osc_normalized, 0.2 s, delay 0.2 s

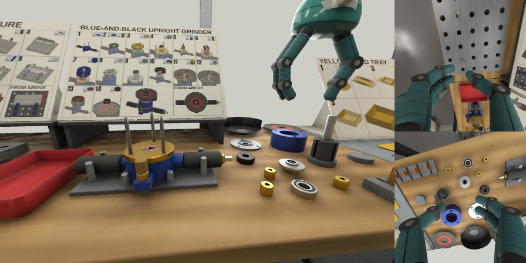R 430 -237 148, 0 2 -100, 20 98 2, 56, tips 0 -37 145, 12 36 147, -12 36 146. L 372 452 195, 0 0 -100, 98 -17 0, 19, tips 0 19 145, 12 -18 146, -12 -18 147. Base. Head -6 16. Camera 190 -10 148, 96 -10 -27, -11 -99 0

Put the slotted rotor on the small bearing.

[0.001, -0.116, -0.140, 0.000, 0.000, 0.000, 0.11, 0.000, 0.000, 0.000, 0.000, 0.000, 0.000, 0.000, 0.000, 0.000, 0.000, 0.000, 0.000, 0.000, 0.000, 0.000, 0.69, 0.000, 0.000, 0.000, 0.000, 0.000, 0.000, 0.000, 0.000, 0.000, 0.000, 0.000, 0.000, 0.000, 0.000]
